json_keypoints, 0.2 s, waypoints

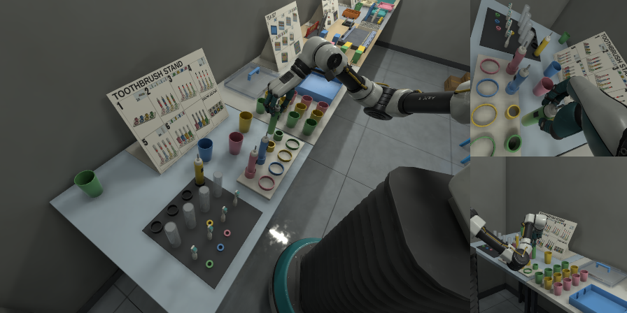R 477 -335 170, 1 1 -100, 80 61 2, 20, tips 15 29 124, 23 64 125, 5 64 124, -10 43 56, -22 42 51. Base. Camera 516 319 643, 9 -65 -76, -97 -22 8
{"arm": {"points": [476.0, -336.6, 289.7, 461.4, -347.4, 169.4, 493.4, -323.1, 170.0], "thumb": [14.6, 28.9, 124.1], "index": [23.4, 64.3, 125.3], "middle": [5.4, 64.0, 124.5], "ring": [-10.1, 43.0, 56.0], "little": [-21.8, 41.8, 51.2]}, "base": [0.0, 0.0, 0.000]}

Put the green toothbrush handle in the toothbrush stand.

{"arm": {"points": [448.1, -365.5, 291.9, 439.1, -370.4, 171.7, 459.0, -354.6, 172.2], "thumb": [16.0, 46.1, 119.1], "index": [22.2, 55.6, 122.6], "middle": [5.3, 55.5, 120.9], "ring": [-10.2, 43.3, 55.8], "little": [-21.1, 41.0, 51.6]}, "base": [0.0, 0.1, 0.000]}
